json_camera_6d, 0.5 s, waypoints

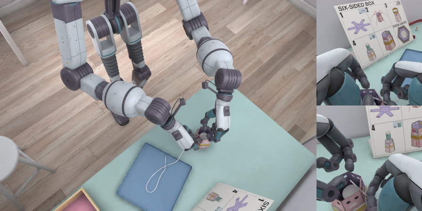R 159 151 1152, 48 17 86, 33 88 -35, 0, tips 24 50 133, 29 64 135, 9 56 79. L 206 119 1107, -43 59 68, -36 -81 47, 6, tips 24 -40 133, 26 -77 135, 8 -54 93. Base. Camera 1932, 6 -47 -88
{"right": {"position": [0.159, 0.151, 1.152], "rotation": [0.815, -0.451, -0.363, 0.329, 0.877, -0.351], "gripper": 0.000, "thumb": [0.024, 0.050, 0.133], "index": [0.029, 0.064, 0.135], "middle": [0.009, 0.056, 0.079]}, "left": {"position": [0.206, 0.119, 1.107], "rotation": [-0.824, 0.045, -0.565, -0.364, -0.806, 0.467], "gripper": 0.006, "thumb": [0.024, -0.040, 0.133], "index": [0.026, -0.077, 0.135], "middle": [0.008, -0.054, 0.093]}, "base": [0.000, 0.000, 0.000]}

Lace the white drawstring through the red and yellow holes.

{"right": {"position": [0.159, 0.151, 1.152], "rotation": [0.815, -0.451, -0.363, 0.329, 0.877, -0.351], "gripper": 0.000, "thumb": [0.026, 0.059, 0.128], "index": [0.030, 0.056, 0.130], "middle": [0.009, 0.056, 0.079]}, "left": {"position": [0.199, 0.127, 1.120], "rotation": [-0.819, 0.037, -0.572, -0.365, -0.803, 0.471], "gripper": 0.005, "thumb": [0.024, -0.040, 0.133], "index": [0.026, -0.077, 0.135], "middle": [0.009, -0.054, 0.094]}, "base": [0.000, 0.000, 0.000]}
